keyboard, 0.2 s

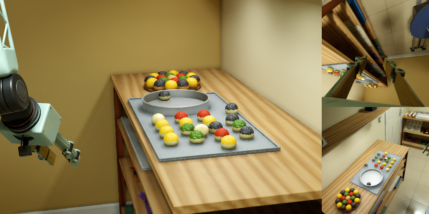R -284 535 1369, 21 71 67, -96 1 29, 60. Base. Camera 630, -1 28 96, 100 2 0

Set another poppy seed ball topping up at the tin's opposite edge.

> d20 r2 w19 k1 q4 l1 x4
